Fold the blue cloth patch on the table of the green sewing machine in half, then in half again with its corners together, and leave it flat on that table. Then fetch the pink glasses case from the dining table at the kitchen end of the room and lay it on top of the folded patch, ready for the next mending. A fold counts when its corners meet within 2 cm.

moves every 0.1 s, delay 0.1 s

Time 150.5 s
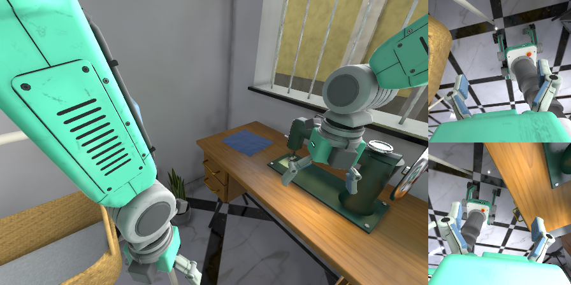C532 R556572320500600500599500483116e577465257 L474602289500600500599500483116e458466272 E510532

B533496562
B537496570
B540496575
B542496578
B542496578
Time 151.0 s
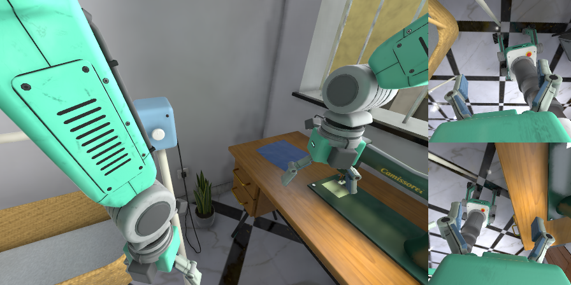C532 R555572319500600500599500483116e576465256 L473602289500600500599500483116e458466272 E510532

B541496576
B538496571
B534496564
B528497554
B522497543
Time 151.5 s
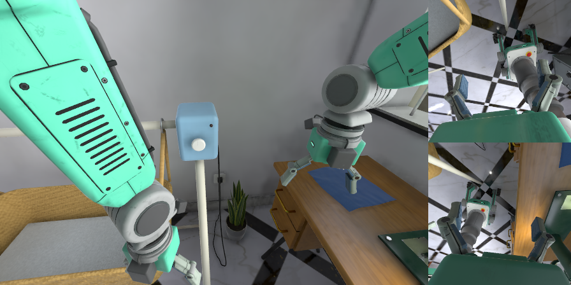C532 R555572319500600499599500483116e576465256 L473602289500600500599500483116e458466271 E510532

B516498531
B509498517
hold
hold
hold
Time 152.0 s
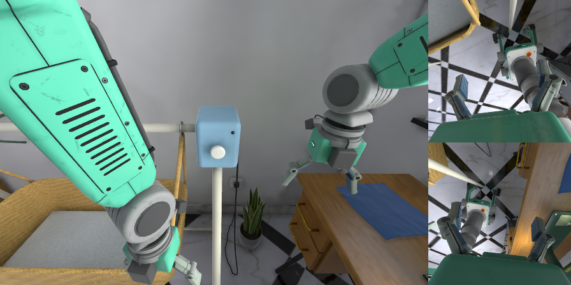C532 R556572319500600500599500483116e577465255 L473602289500600500599500483116e458466271 E510532

hold
hold
hold
hold
R509501501500498500496
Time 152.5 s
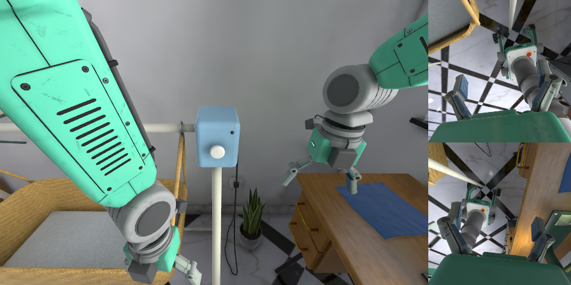C532 R556572319500600500599500483116e577465256 L473602289500600500599500483116e458466271 E510532

R519504504500496500488
R532507507500494500500
R540509509500492500479
R545511509500491500500
R547512510501490500481
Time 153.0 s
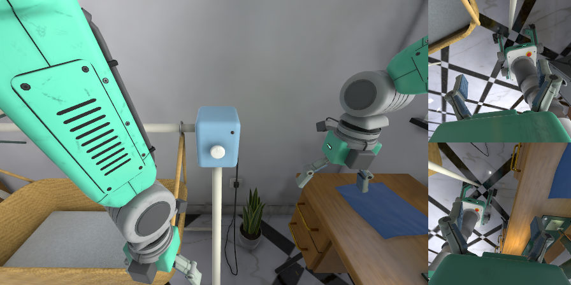C532 R568576322500600499600500491106e585468258 L474602289500600500599500483116e458466272 E510532

R548512510501490499500
R548513510500490499493
R547514510500491499500
R546515510501493500500e532522507
R546516510501496499500e530523507
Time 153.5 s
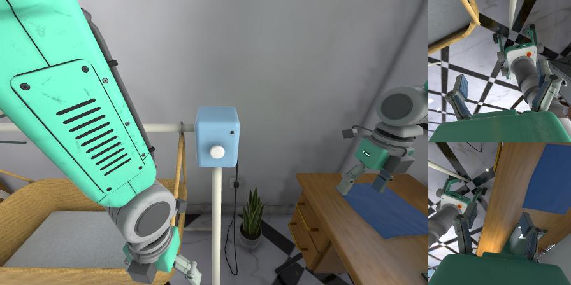C532 R593583328500600499600500509080e602476262 L473602289500600500599500483116e458466272 E510532

R546518510
R545519510
R544519510
R544520510
R543520510
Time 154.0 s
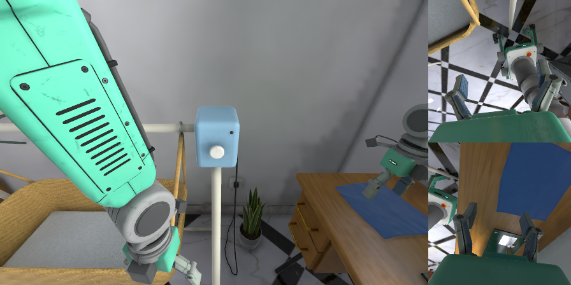C532 R617594333500600500599500513080e615488265 L473602289500600500599500483116e458466271 E510532

R540519509
R536517507
R529513506
R520508504
R509503502
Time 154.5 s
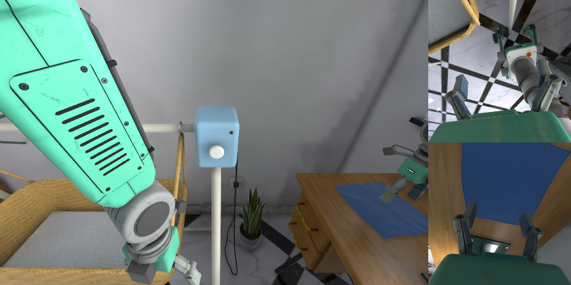C532 R637604338500600500599500513080e624502268 L473602289500600500599500483116e457466272 E510532

hold
hold
hold
R499498499500500500500
hold
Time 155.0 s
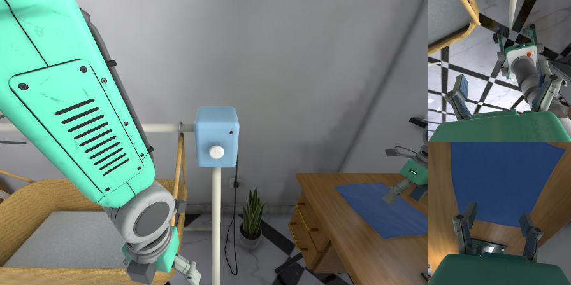C532 R640605339500600500599500513080e624503269 L473602289500600500599500483116e457466272 E510532

R498501503500499500500
R495507509
R493514513500499500500
R493520513500499500500
R495520510
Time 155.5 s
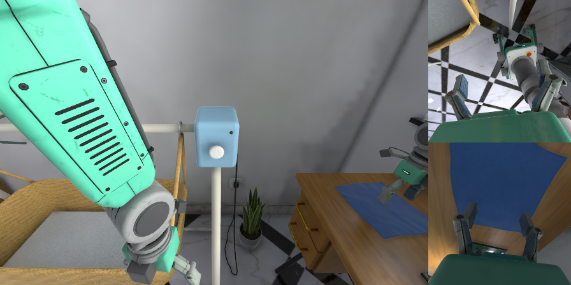C532 R638609342500600500599500514080e623507272 L473602289500600500599500483116e457466272 E510532

R497519504500499500500
R499513500
hold
R499499499501500500500
R499497499
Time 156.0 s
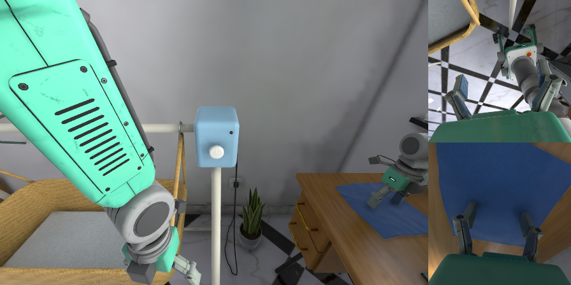C532 R637618345500600499599500515080e622514277 L473602289500600500599500483116e457466271 E510532

hold
hold
hold
R498496499
hold
R498496498
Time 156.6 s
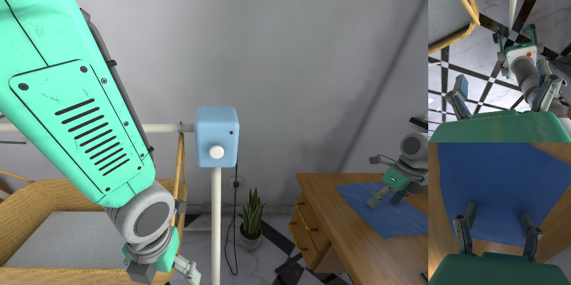C532 R637617345500600500599500515080e622514276 L473602289500600500599500483116e458466271 E510532

hold
R499498499
hold
R499500499
R499502499
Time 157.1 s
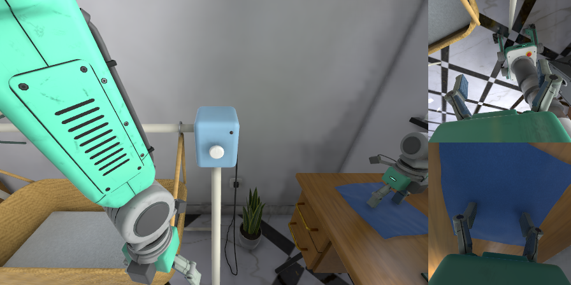C532 R637617345500600500599500515080e622513276 L473602289500600500599500483116e458466271 E510532

R499504499
R499504499
R499503499
R499503499
R499504499
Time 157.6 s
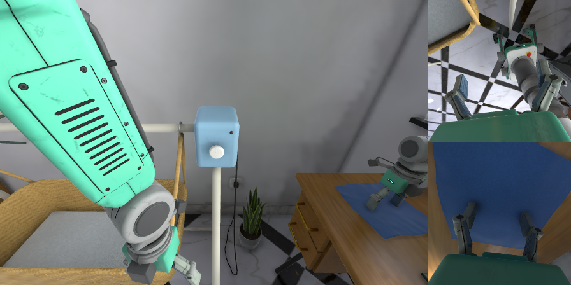C532 R637620345500600500599500515080e622515277 L473602289500600500599500483116e458466272 E510532

R499498499
hold
hold
hold
hold
hold
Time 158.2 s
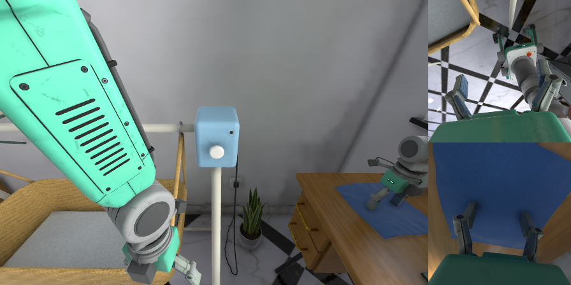C532 R637619345500600500599500515080e622515277 L473602289500600500599500483116e458466272 E510532

R499499499
R498499499
R494499499500501500500
R488499498
R481499497500502500500
R475499497500503500500
R472499497500504500500
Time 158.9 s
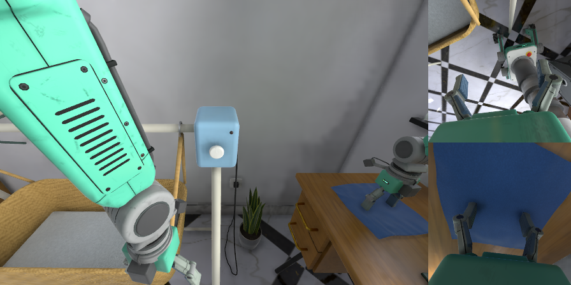C532 R632620344500600500599500513080e621513278 L473602289500600500599500483116e458466272 E510532

R471499497500504500500
R471499497500504500500
R471499497500504500500
R471499497500503500500
R471499497500503500500
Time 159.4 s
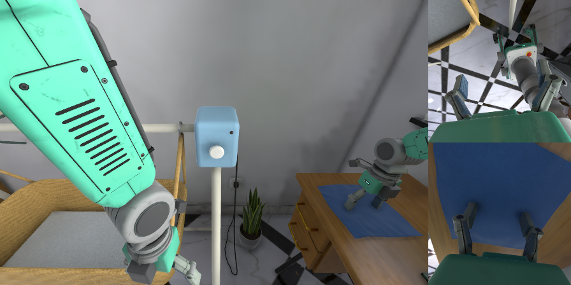C532 R618620343500600500600500506080e613508280 L473602289500600500599500483116e458466272 E510532

R472499497500503500500
R474499497500503500500
R479499497500503500500
R484499498
R491499499500501500500
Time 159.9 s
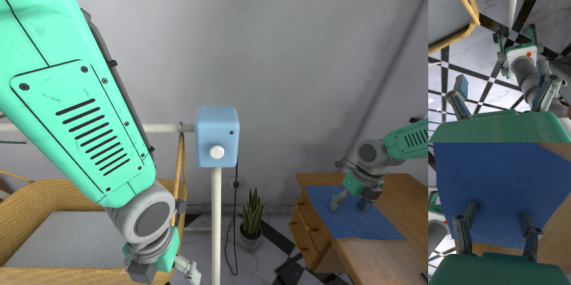C532 R606620342500600500600500501080e606504283 L473602289500600500599500483116e458466272 E510532

R496498499
R498491499
R497482500500500499495
R490476500500500495496
R482475499500500490491
